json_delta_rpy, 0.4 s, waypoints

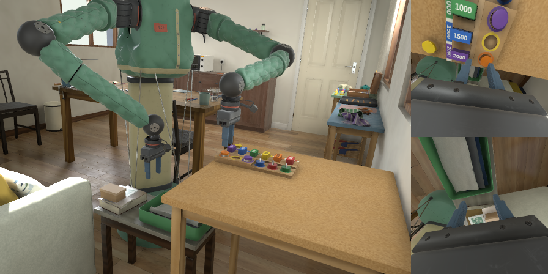R 567 -224 641, 0 0 -100, 56 -83 0, 60. L 807 -22 829, 0 0 -100, 57 -82 0, 36. Base. Camera 1692 -609 1151, -84 47 -28, 47 88 5

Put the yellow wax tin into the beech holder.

{"right": {"position": {"x": -0.1, "y": 0.2, "z": 0.1}}, "left": {"position": {"x": -51.9, "y": 75.7, "z": 1.0}, "rotation": {"roll": 0.0, "pitch": 0.1, "yaw": 0.0}, "grip": 0.36}}
